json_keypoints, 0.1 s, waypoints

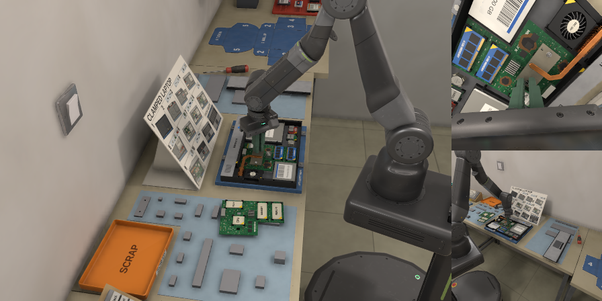R 479 54 846, 0 0 -100, 51 86 0, 7. Base. Camera -28 1139 1744, 40 -69 -60, -87 -48 -2
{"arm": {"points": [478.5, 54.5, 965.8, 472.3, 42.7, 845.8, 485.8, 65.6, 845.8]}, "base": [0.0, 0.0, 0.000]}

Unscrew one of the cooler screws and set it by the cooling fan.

{"arm": {"points": [478.9, 53.9, 965.2, 480.5, 44.1, 845.2, 477.2, 64.1, 845.2]}, "base": [-0.1, 0.3, 0.000]}
